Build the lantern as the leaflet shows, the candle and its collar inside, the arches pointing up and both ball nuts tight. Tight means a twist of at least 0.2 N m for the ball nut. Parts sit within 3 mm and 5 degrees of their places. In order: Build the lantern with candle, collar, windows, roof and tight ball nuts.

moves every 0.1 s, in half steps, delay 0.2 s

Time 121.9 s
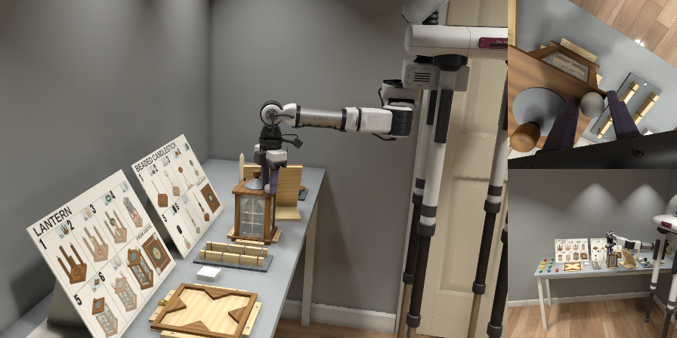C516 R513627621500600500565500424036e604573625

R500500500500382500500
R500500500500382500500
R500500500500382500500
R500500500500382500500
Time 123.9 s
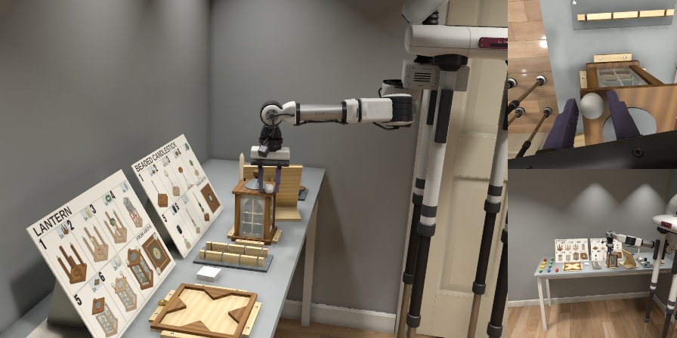C516 R513627621500600500401500484036e604564626

R500500500500380500500
R500500500500382500500
R500500500500398500484
R500500500500472500500
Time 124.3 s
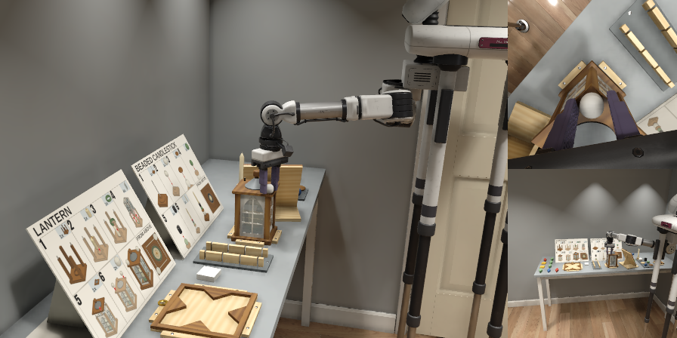C516 R513627621500600500446500416036e604561627

R500500500500556500500
R500502500500604500500
R500500500500612500500e499522494
R500500500500612500500
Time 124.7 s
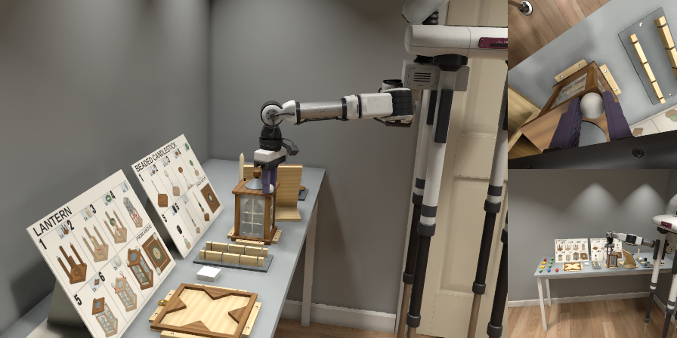C516 R513627621500600500432500426027e604562627

R500500500500614500492
R500502500500614500500
R500502500500614500500
R500502500500614500500
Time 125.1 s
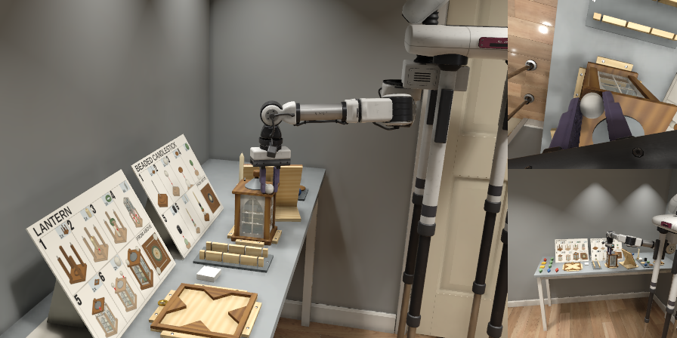C516 R513627621500600500400500497026e604565626

R500502500500614500500
R500502500500612500500
R500502500500612500500
R500502500500614500500
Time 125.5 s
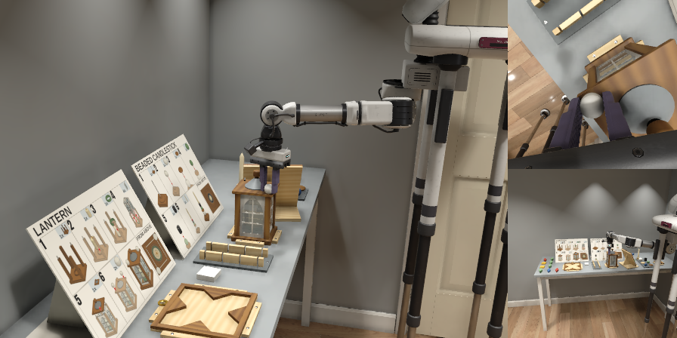C516 R513627621500600500428500569026e604567626

R500502500500614500500
R499502502500614500500
R499502502500614500500
R499502502501614498500
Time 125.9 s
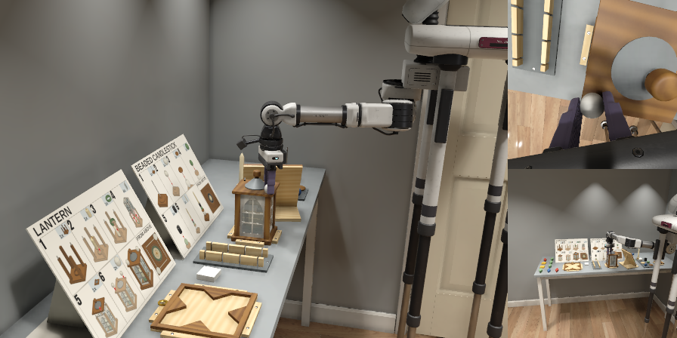C516 R513627620500600500499500600026e604569626

R499502502501612498500
R499502502500612500500
R499502502502614501500
R499502502500614500500
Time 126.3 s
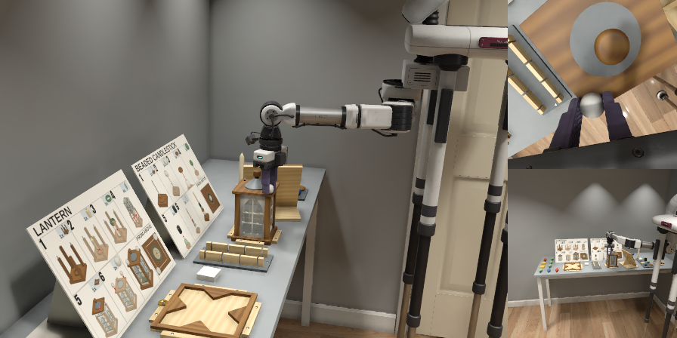C516 R513627620500600500571500571026e604570625

R499502502500614500500
R499502502501614498500e500512500
R499502502501606498500
R499502502501568498500
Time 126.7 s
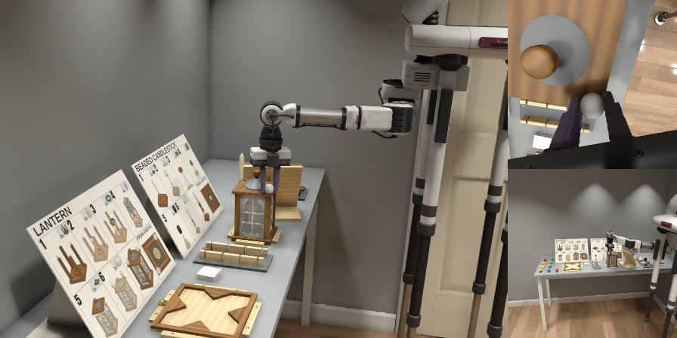C516 R513627620500600500600500499026e604572625

R501502503500528500500
hold
hold
R499502502501538498500
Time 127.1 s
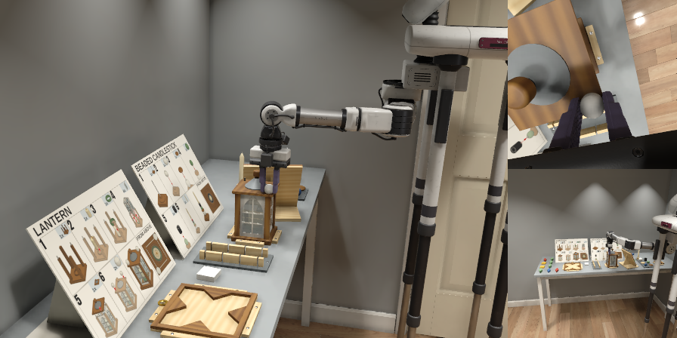C516 R513627620500600499595500468026e604572625

R499502502501578498500
R499502502501598498500
R499502502500598500500
R499502502500598500500
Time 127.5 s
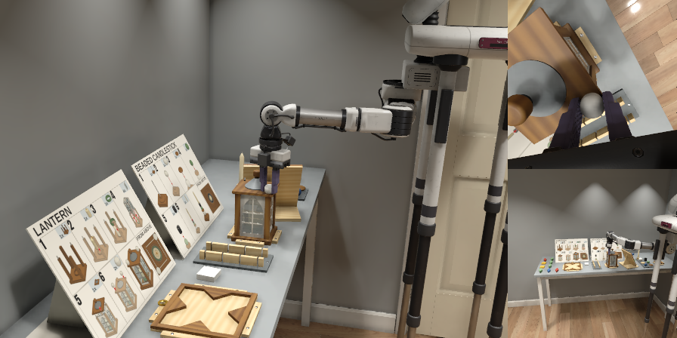C516 R513627620500600500573500432026e604573625

R499502502500592500500
R500502500500562500500
hold
hold
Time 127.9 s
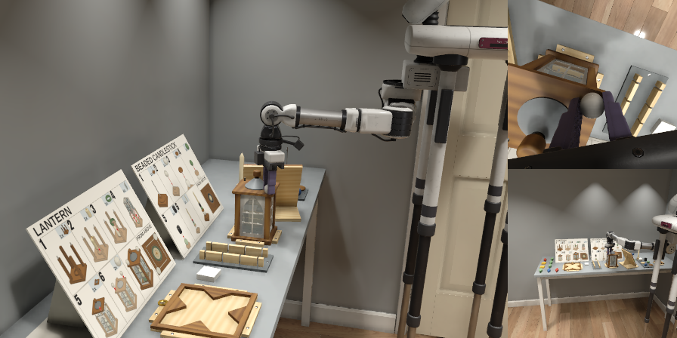C516 R513627620500600500522500402026e604573625

hold
R499502502500500500510
hold
hold
hold
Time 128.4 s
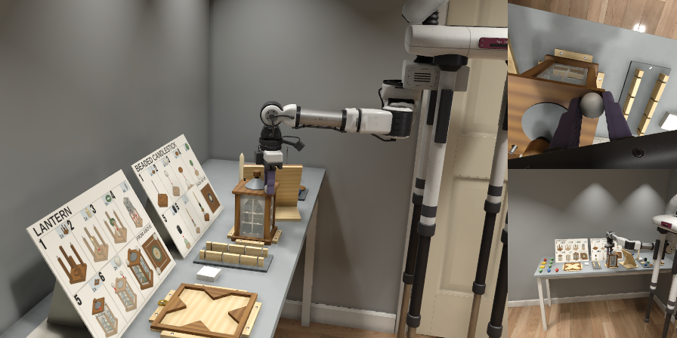C516 R513627621500600500519500402029e604573625

R501498498500498500500
R501498498
R501500498500476500500
R500500500500436500500
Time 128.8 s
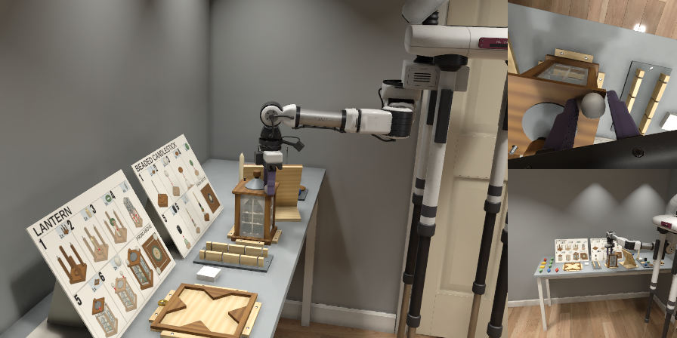C516 R513627621500600500520500402036e604573625

R500500500500404500500
R500498500500392500500
R500500500500390500500
R500500500500390500500e500502500
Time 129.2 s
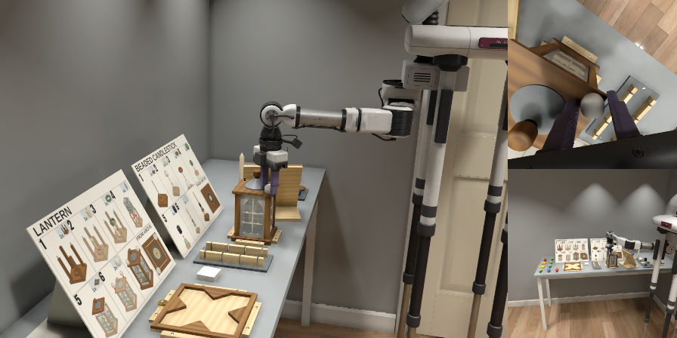C516 R513627621500600500570500428036e604573625

R500500500500390500500
R499500502500390500500
R499500502500390500500
R500500500500390500500
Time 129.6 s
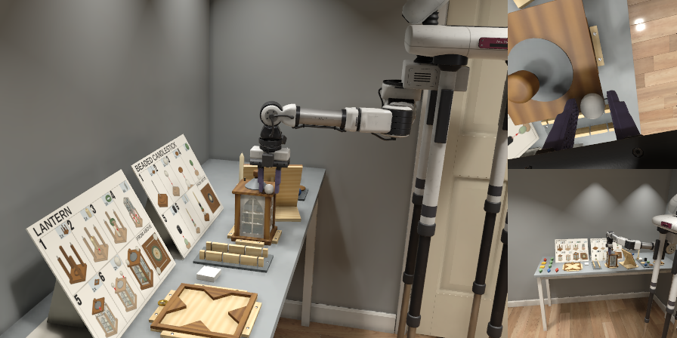C516 R513627621500600500600500498036e604572625

R501498498500388500500
R500498500500388500500
R500500500500390500500
R500500500500390500500
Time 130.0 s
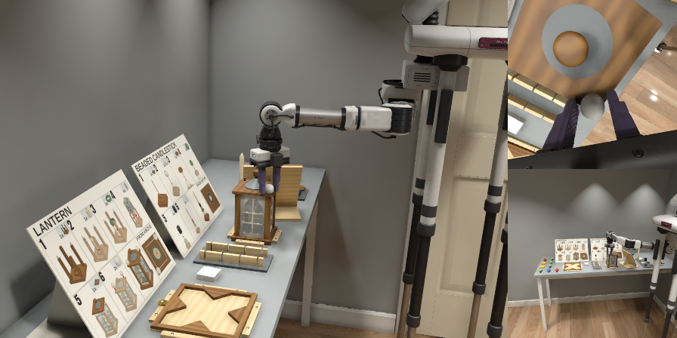C516 R513627621501600500572499569036e604571625

R500500500499390502500
R500498500497390501500
R502500501500390500500
R500500500500390500500
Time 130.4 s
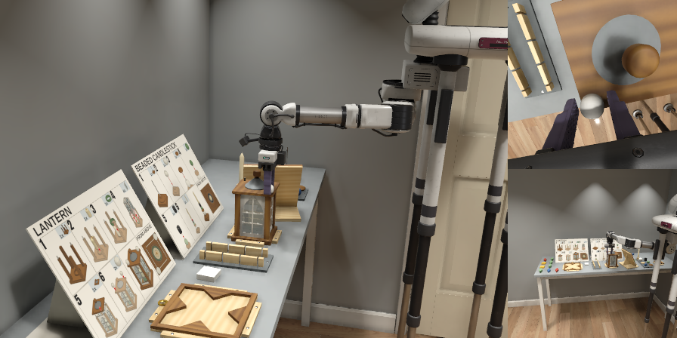C516 R513627621500600500504500600036e604569626

R500500500500438500484
R500498500500522500500
R500500500500588500500
R500500500500614500500
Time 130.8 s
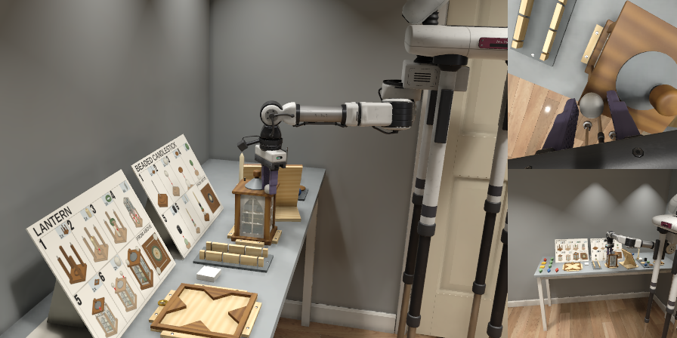C516 R513627621500600500466500594036e604568626

R499500502500616500500
R499500502500616500500
R501500503501616498500
R499500502501616498492
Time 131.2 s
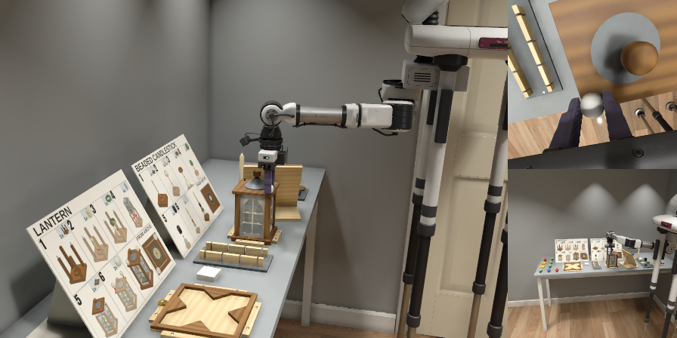C516 R513627621500600500544500590027e604569625

R499500502500616500500
R499500502502616501500e504516498
R502500501501616498500
R500500500501616498500
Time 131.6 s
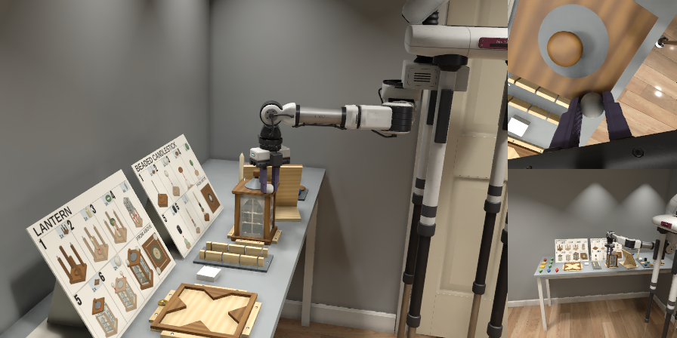C516 R513627621500600500596500529026e604571625

R502500501500592500500
R502500501500548500500
hold
hold
